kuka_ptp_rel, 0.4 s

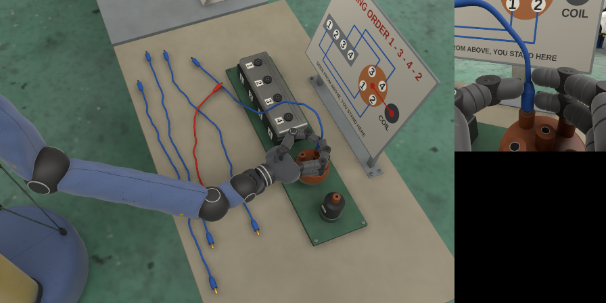R joints -9 17 97 70 -41 7 94, 125 -1152 147, 56 -83 1, -83 -56 0, 9, tips 0 -19 159, 15 10 160, -15 16 160. Torso joints 930. Base. Camera -581 -921 1251, 52 2 -85, 3 -100 -1

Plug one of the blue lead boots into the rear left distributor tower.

GRIP(0.0)
SET_thumb({thumb_x 0.0, thumb_y 16.9, thumb_z -10.0})
SET_index({index_x 0.0, index_y -9.9, index_z -6.9})
SET_middle({middle_x 0.0, middle_y -15.0, middle_z -7.4})
